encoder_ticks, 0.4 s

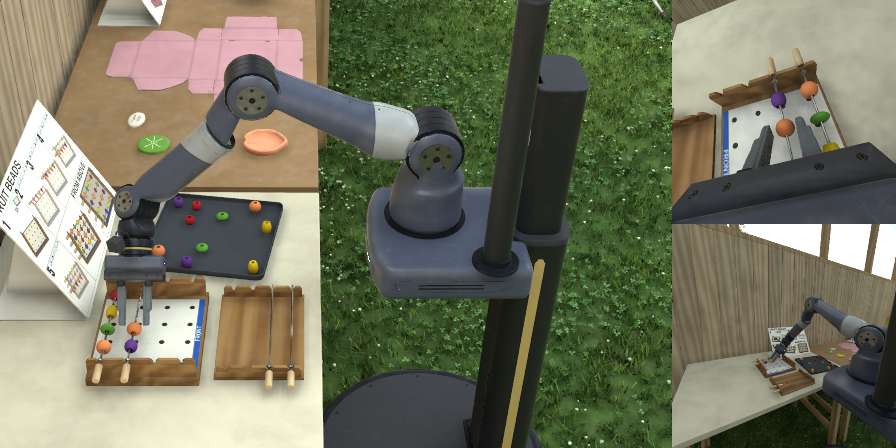R joints -4 73 59 54 58 -120, 630 194 68, 0 69 -72, 100 0 0, 34. Torso joints 590. Base. Camera 316 1633 1376, -4 -80 -60, -100 3 2
2004,2883,2718,2664,2713,682,34,590,0,0,2048

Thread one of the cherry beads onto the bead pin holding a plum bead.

2010,2776,2773,2488,2693,802,34,590,0,0,2048
